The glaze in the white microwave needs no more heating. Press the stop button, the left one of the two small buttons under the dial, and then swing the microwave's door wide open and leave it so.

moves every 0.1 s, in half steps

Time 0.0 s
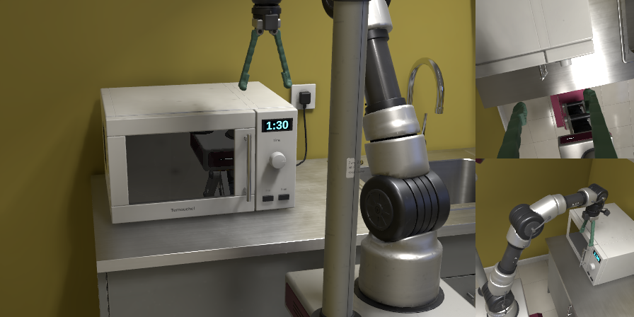C517 R515583640500600500597500525096e556519559

R502500496500500500482
R505516496507500503500
R511544495515498507460
R517564493523496511475
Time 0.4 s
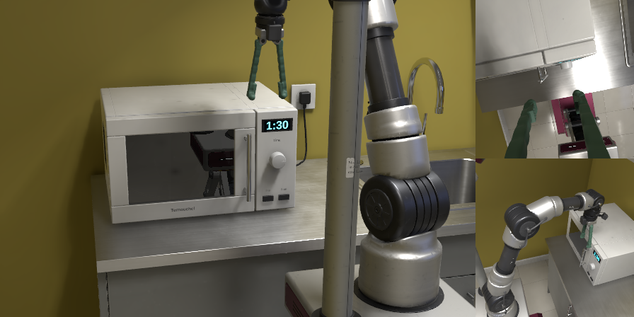C517 R516589640497600507597501526054e559517555

R520580493527494513465
R519588496529494513500
R519590496531494512467
R518590497533494511500
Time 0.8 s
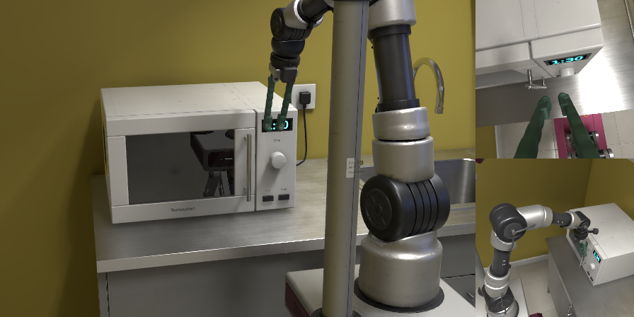C517 R521609639487595527595504531003e566513544

R517590500533494511487
R517592503534496510500
R515590504534496510500
R512588506533496508500
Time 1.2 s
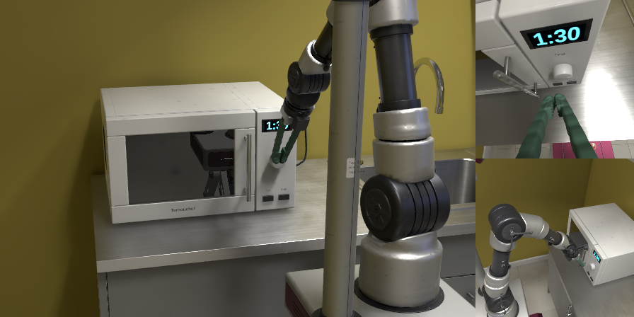C517 R524629640478584549593504536000e567512544

R511588512533496508500
R503578518531496505500
R498560521525496504500
R495534516517496503500
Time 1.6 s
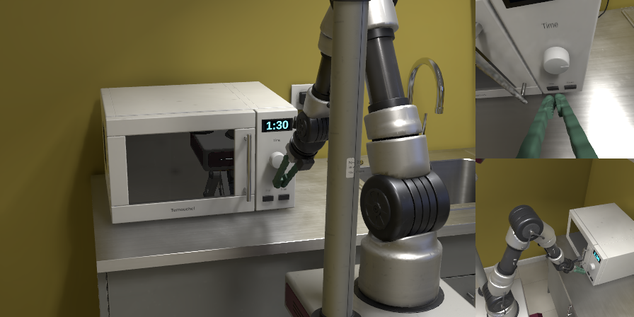C517 R524645644473572563592500539000e560518559

R497512507
R502500499503500500500
R499496496
hold
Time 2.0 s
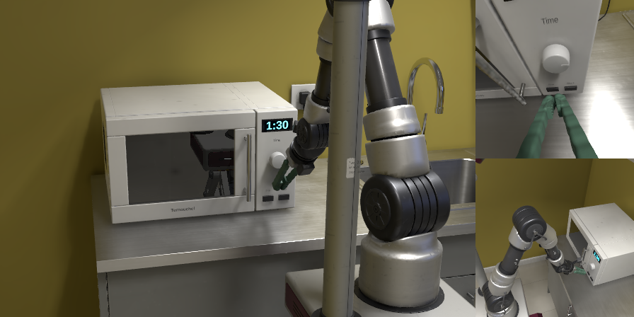C517 R524646645472571565592500540000e558519562

hold
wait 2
R499496496
hold
hold
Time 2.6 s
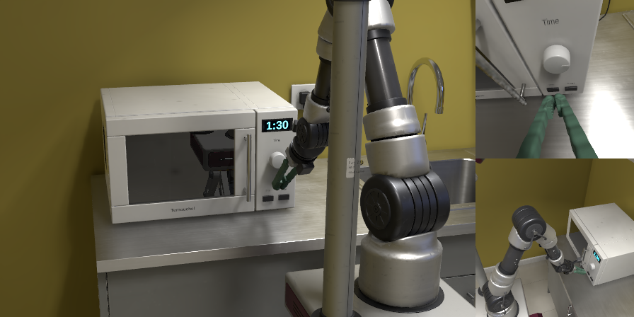C517 R524646645472571565592500540000e558519561

hold
R494522502
R489544508
R487550512
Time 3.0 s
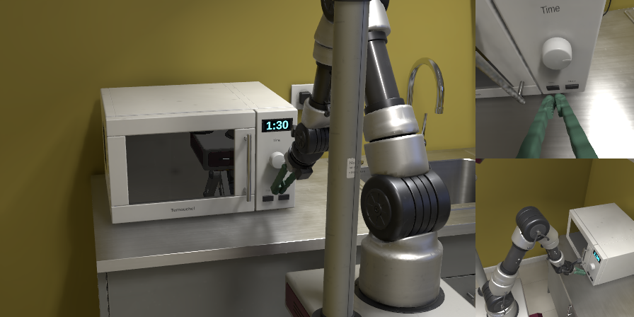C517 R523649645472571565592500540000e556522566

R487546512
R488538511
R489530513
R492522516
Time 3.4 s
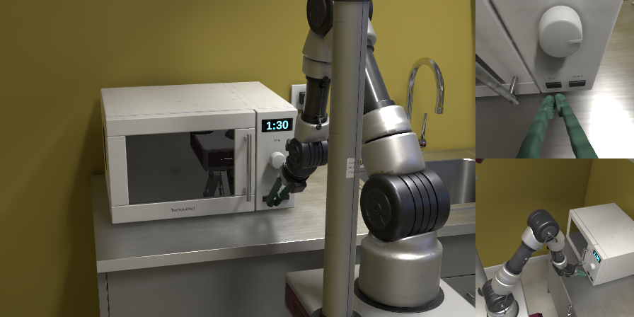C517 R520659649472571565592500540000e551529575

R493514517
R495506516
R494500519
R496496518
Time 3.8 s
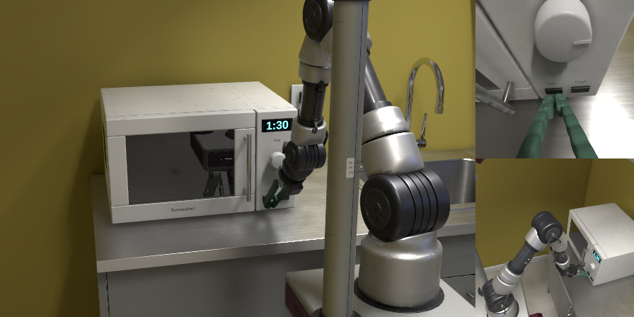C517 R519662653472571565592500539000e550531579

R498496514
R498496511
hold
hold
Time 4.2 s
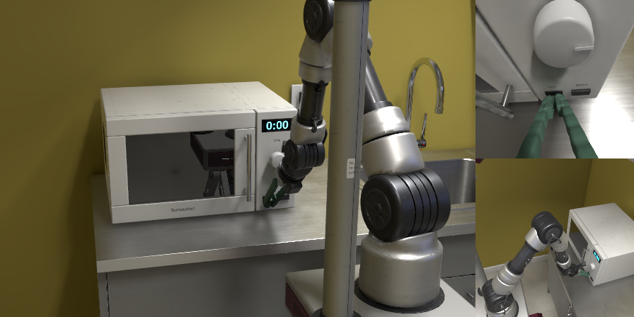C517 R519662654472572564592500540000e550531579

R502492486499498498500
R507484463496494495510
R509476444490488490508
R508470443483484487522
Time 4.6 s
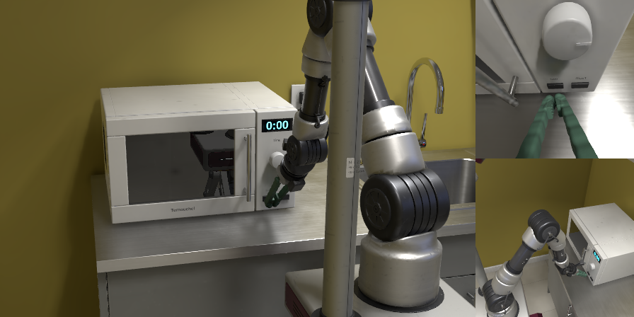C517 R520659648472575560590498544000e552527574

R505464449479482485500
R501460457479482485537
R497456462481482487500
R494456467481482487522
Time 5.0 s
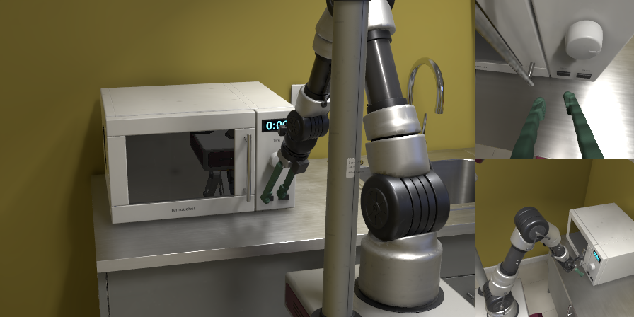C517 R520652640474584547584496554032e560519563

R492454479481482487500
R487456485482482489500
R481456491483482490500
R478460496483484490500
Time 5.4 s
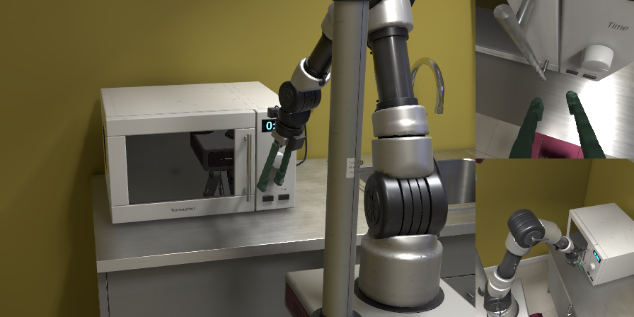C517 R518641636477592531574496567041e569517560

R475466506484484492500
R471474511485484493500
R465480520489488495500
R460486527493492497484
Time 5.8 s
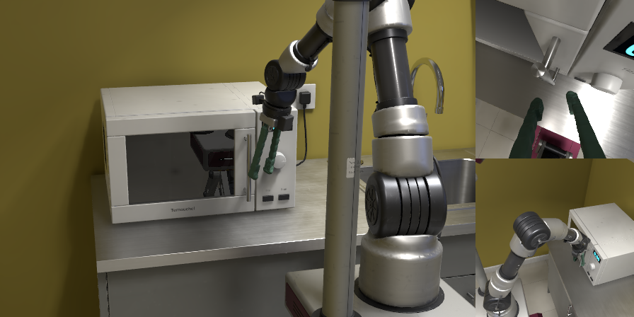C517 R512636638480596519567499574041e568519565

R463492527
R472496523
R485498511
R496498501
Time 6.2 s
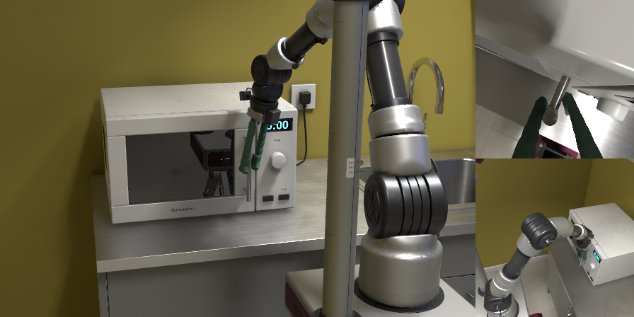C517 R505635644480597517565500576025e565523571

hold
R502498496500500500476
R500498497
hold
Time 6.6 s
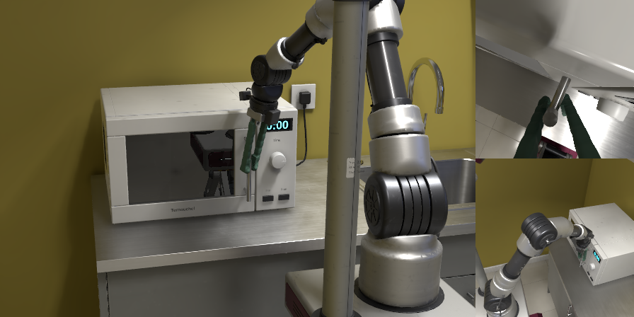C517 R505635645481597517565500576011e565523571

hold
hold
hold
R496498481501504502500
R496498464501508502500
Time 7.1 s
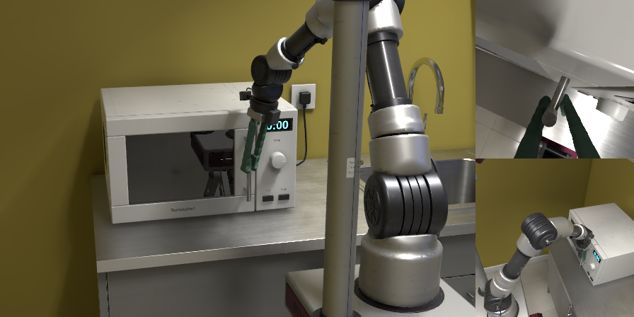C517 R505635644480596518566500575011e565522570

R499498441500514500500
R502498414497518500500
R497498408500524500500
R494498400498528501500
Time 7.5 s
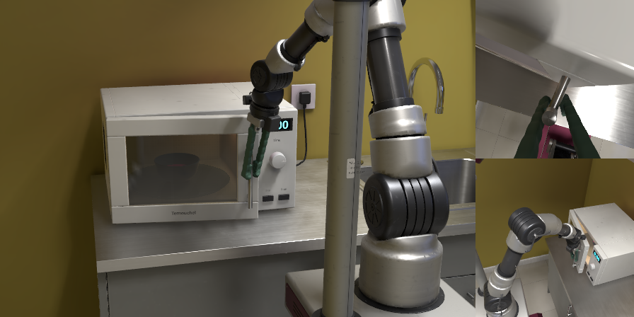C517 R506635630483596521576500565011e563517558

R487498393498530501500
R479498386500532500500
R472498390500530500500
R465498394498530501500
